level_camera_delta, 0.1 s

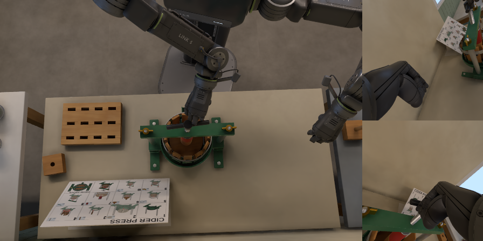R 57 910 195, -3 94 -33, -35 -32 -88, 0, tips 17 35 68, 16 32 101, 5 37 63, -8 34 55, -19 32 50. L 384 905 156, -5 99 -9, 55 10 83, 0, tips 18 -37 67, 15 -40 105, 5 -37 62, -8 -34 55, -19 -32 50. Base. Camera 2048, 0 98 21, 100 0 0

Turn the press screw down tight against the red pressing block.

R500499496500500500500t501502500i499506502m500500500r500500500l500500500 L500500499500500500500t500500500i500500500m500500500r500500500l500500500 B500500500
